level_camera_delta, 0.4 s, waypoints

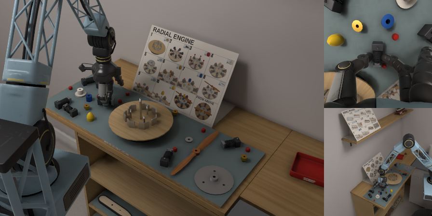R -215 902 1308, 1 100 0, 17 0 99, 21, tips 0 -25 175, 30 115 165, 0 19 178, -30 115 165. Base. Camera 1844, 1 59 81, 100 -1 0

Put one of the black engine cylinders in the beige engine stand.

R501466500499500501485t500513495i500494504m500481492r500494504 B500500500
